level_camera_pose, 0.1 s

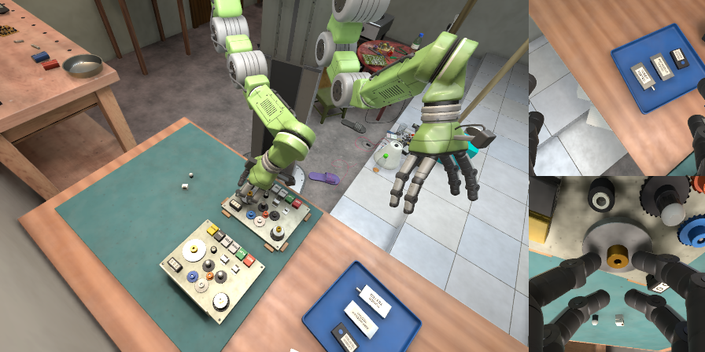R -9 622 414, -42 91 6, -15 0 -99, 24, tips 18 -20 146, 18 20 146, -18 14 145, -18 -14 145. L 367 398 265, 15 77 -62, -97 0 -24, 126, tips 18 74 147, 18 -74 147, -18 -74 147, -18 74 147. Base. Camera 1518, 6 80 60, 100 -8 0
R498655353458591506485500401024t500500500i500500500m500500500r500500500 L592600316515577438403500476126t500500500i500500500m500500500r500500500 B500500500

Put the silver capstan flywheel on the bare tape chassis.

R498655353458591506485500401032t500497500i500505500m500505501r500495501 L592599316
